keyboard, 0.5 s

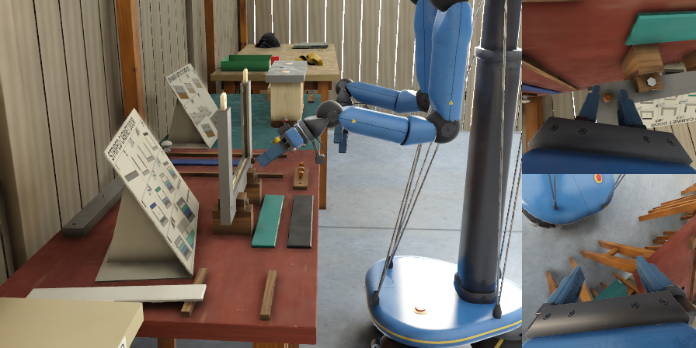R 279 555 2096, -13 83 -55, -27 -56 -78, 94. L -1 463 1593, -83 55 -10, -10 -31 -95, 34. Base. Camera 555, 0 30 95, 100 1 0

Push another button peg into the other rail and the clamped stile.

L> d37 r8 w10 k10 e8 l3
